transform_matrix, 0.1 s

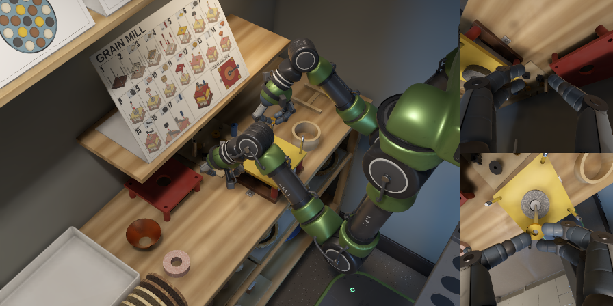R 501 -11 246, 0 -1 -100, -50 -86 1, 9, tips 0 -15 129, 12 15 131, -12 7 130. L 537 189 191, 25 -26 -93, 71 70 0, 31, tips 0 25 145, 12 -23 146, -12 -23 146. Base. Camera -57 991 1427, 38 -53 -76, -81 -59 1
right matrix: 0.864 -0.504 -0.004 0.501 -0.504 -0.864 -0.010 -0.011 0.002 0.010 -1.000 0.246; gripper: 0.009; thumb: 0.000 -0.015 0.129; index: 0.012 0.015 0.131; middle: -0.012 0.007 0.130
left matrix: -0.653 0.714 0.255 0.537 0.663 0.700 -0.264 0.189 -0.367 -0.003 -0.930 0.191; gripper: 0.031; thumb: 0.000 0.025 0.145; index: 0.012 -0.023 0.146; middle: -0.012 -0.023 0.146
base: 0.000 0.000 0.000

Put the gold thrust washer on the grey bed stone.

right matrix: 0.864 -0.504 -0.003 0.501 -0.504 -0.864 -0.010 -0.012 0.002 0.010 -1.000 0.239; gripper: 0.000; thumb: 0.000 -0.012 0.128; index: 0.012 0.010 0.129
left matrix: -0.653 0.714 0.255 0.537 0.663 0.700 -0.263 0.189 -0.366 -0.003 -0.930 0.191; thumb: 0.000 0.026 0.145
